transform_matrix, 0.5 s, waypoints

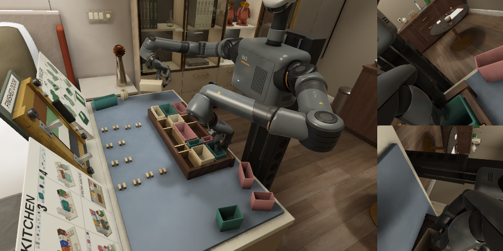R 397 -379 107, 36 72 -59, -91 41 -6, 0, tips 17 40 123, 24 56 125, 6 53 125, -13 42 57. L 368 172 74, -4 -1 -100, 100 -1 -4, 0, tips 16 -39 123, 24 -53 125, 6 -53 125, -14 -43 56. Base. Camera 826 705 632, -41 -72 -56, -89 45 7
right matrix: -0.201 -0.911 0.361 0.397 -0.561 0.409 0.720 -0.379 -0.803 -0.058 -0.593 0.107; gripper: 0.000; thumb: 0.017 0.040 0.123; index: 0.024 0.056 0.125; middle: 0.006 0.053 0.125; ring: -0.013 0.042 0.057
left matrix: 0.008 0.999 -0.042 0.368 1.000 -0.008 -0.010 0.172 -0.011 -0.042 -0.999 0.074; gripper: 0.000; thumb: 0.016 -0.039 0.123; index: 0.024 -0.053 0.125; middle: 0.006 -0.053 0.125; ring: -0.014 -0.043 0.056
base: 0.000 0.000 0.000

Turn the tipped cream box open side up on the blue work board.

right matrix: -0.253 -0.918 0.306 0.400 -0.673 0.394 0.626 -0.373 -0.695 -0.047 -0.718 0.151; thumb: 0.019 0.059 0.116; index: 0.023 0.046 0.121; middle: 0.006 0.044 0.119; ring: -0.013 0.041 0.057
left matrix: 0.007 0.999 -0.043 0.368 1.000 -0.008 -0.010 0.171 -0.010 -0.043 -0.999 0.087; gripper: 0.003; thumb: 0.016 -0.036 0.124; index: 0.024 -0.056 0.125; middle: 0.006 -0.057 0.125; ring: -0.013 -0.043 0.056
